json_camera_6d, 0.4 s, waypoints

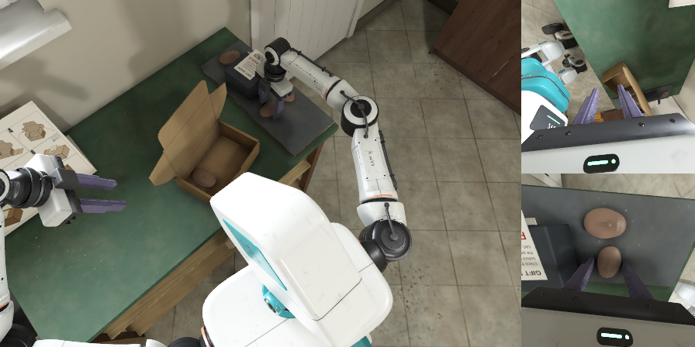R 30 -228 1209, -7 44 89, 62 72 -31, 68. L -319 47 758, 40 12 91, -51 -79 33, 45. Base. Camera 1052, 1 -39 -92
{"right": {"position": [0.030, -0.228, 1.209], "rotation": [0.784, -0.529, 0.325, 0.617, 0.724, -0.310], "gripper": 0.068}, "left": {"position": [-0.319, 0.047, 0.758], "rotation": [-0.761, 0.596, 0.254, -0.511, -0.793, 0.330], "gripper": 0.045}, "base": [0.000, 0.000, 0.000]}

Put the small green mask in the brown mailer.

{"right": {"position": [0.031, -0.227, 1.212], "rotation": [0.784, -0.529, 0.325, 0.617, 0.724, -0.310], "gripper": 0.063}, "left": {"position": [-0.319, 0.047, 0.758], "rotation": [-0.761, 0.596, 0.254, -0.511, -0.794, 0.330], "gripper": 0.045}, "base": [0.000, 0.000, 0.000]}
